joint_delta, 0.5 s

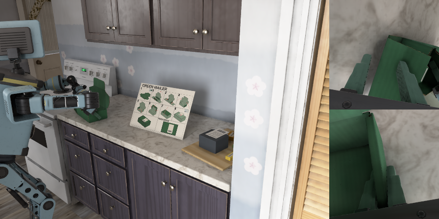R joints 109 25 -103 111 -136 79 -84, 529 -70 26, 60 -1 -80, -1 -100 1, 10. L joints 80 51 -55 87 -77 72 -148, 561 237 56, 12 -66 -74, 7 -74 67, 39. Torso joints 445. Base. Camera -258 -1856 765, 57 74 -35, 78 -62 -3

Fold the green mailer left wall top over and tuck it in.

R485502482493461487510498 L438529506695335276673519 T499 B500500501
